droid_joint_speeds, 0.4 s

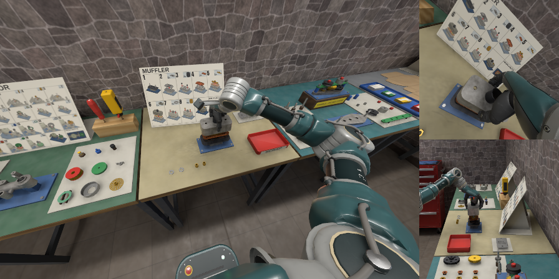R joints 65 54 -58 114 51 -84 53, 559 -177 137, 0 0 -100, 100 -1 0, 60, tips 15 10 125, 23 85 126, 6 85 125, -10 41 58, -22 41 53. Torso joints 689. Base. Head -16 49. Camera 129 -26 547, 63 -18 -75, -28 -96 0

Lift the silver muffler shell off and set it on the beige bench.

[0.36, -0.17, 0.08, -0.07, 0.24, -0.36, -0.02, 0.53, 0.000, 0.000, 0.000, 0.000, 0.000, 0.000, 0.000, 0.000, 0.000, 0.000, 0.002, -0.003, -0.001, 0.002, -0.004, 0.000, 0.000, 0.000, 0.000, 0.00, 0.00]
